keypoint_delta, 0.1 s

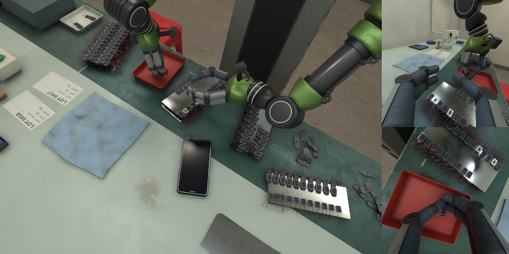R -39 582 577, 32 93 -17, -5 -16 -99, 0, tips 0 -8 145, 12 3 146, -12 6 147. L 52 508 460, -97 17 16, 16 0 99, 24, tips 0 21 146, 12 -20 147, -12 -20 146. Camera 621, 7 84 54, 100 -9 0

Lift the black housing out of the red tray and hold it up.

R495503507530486489522485481t500503499i500499500m500496499 L500500500501500505499500496t500500500i500500500m500500500
